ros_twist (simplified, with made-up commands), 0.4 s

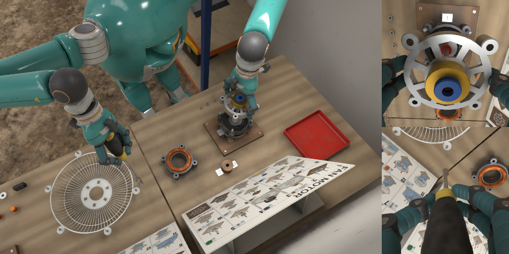R 439 -371 261, 35 0 -94, -52 83 -19, 15, tips 0 -17 145, 12 15 145, -12 16 146. L 506 11 191, 0 -1 -100, 97 -23 0, 87, tips 0 56 145, 12 -48 147, -12 -48 147. Base. Camera 777 -405 930, -37 29 -88, 66 75 -3

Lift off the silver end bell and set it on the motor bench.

right_twist: {linear: {x: 0.000, y: 0.000, z: 0.000}, angular: {x: 0.00, y: 0.00, z: 0.00}}
right_gripper: {position: 0.000}
right_thumb: {thumb_x: 0.000, thumb_y: 0.000, thumb_z: 0.000}
right_index: {index_x: 0.000, index_y: 0.000, index_z: 0.000}
right_middle: {middle_x: 0.000, middle_y: 0.000, middle_z: 0.000}
left_twist: {linear: {x: -0.127, y: -0.106, z: 0.001}, angular: {x: 0.00, y: 0.00, z: 0.00}}
left_gripper: {position: 0.072}
left_thumb: {thumb_x: 0.000, thumb_y: 0.000, thumb_z: 0.000}
left_index: {index_x: 0.000, index_y: 0.000, index_z: 0.000}
left_middle: {middle_x: 0.000, middle_y: 0.000, middle_z: 0.000}
cmd_vel: {linear: {x: 0.000, y: 0.000}, angular: {z: 0.000}}
